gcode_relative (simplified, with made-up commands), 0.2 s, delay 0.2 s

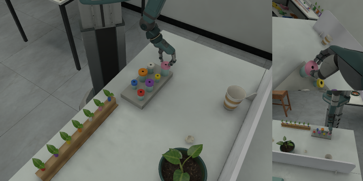R 300 276 123, 0 0 -100, 69 72 0, 30, tips 15 24 125, 24 68 125, 6 69 125. Base. Camera 1124 -114 938, -62 17 -76, 26 97 0

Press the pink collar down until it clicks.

G91 G1 X0.0 Y0.2 Z-6.1 A0.0 B0.0 C0.0 S27.5
M100 (index) -0.5 0.4 0.5
M100 (middle) 0.0 0.5 0.5
